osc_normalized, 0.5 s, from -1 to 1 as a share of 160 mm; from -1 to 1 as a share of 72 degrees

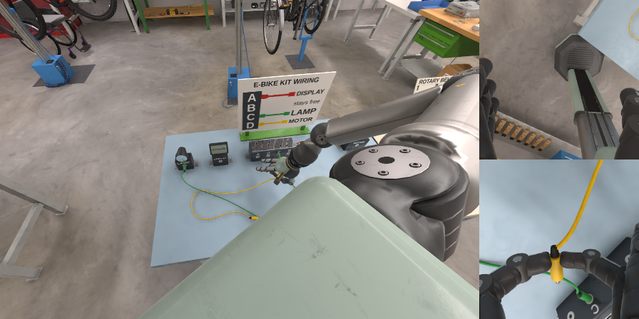R 331 -426 73, 28 7 -96, 92 28 29, 6, tips 0 -16 128, 23 84 143, 0 7 130, -23 89 140. L 381 250 518, 0 0 -100, 0 -100 0, 126, tips 0 76 145, 23 -74 147, 0 -74 147, -23 -74 147. Base. Head -38 54. Camera 109 -47 764, 46 -37 -81, -62 -78 0

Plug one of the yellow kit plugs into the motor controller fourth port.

[0.062, -0.543, -0.124, 0.093, -0.144, 0.418, 1.00, 0.000, 0.000, 0.000, 0.000, 0.000, 0.000, 0.000, 0.000, 0.000, 0.000, 0.000, 0.000, 0.002, -0.001, -0.001, 0.000, 0.000, 0.000, -1.00, 0.000, 0.000, 0.000, 0.000, 0.000, 0.000, 0.000, 0.000, 0.000, 0.000, 0.000, 0.000, 0.000, 0.000, 0.000, 0.000, 0.000]
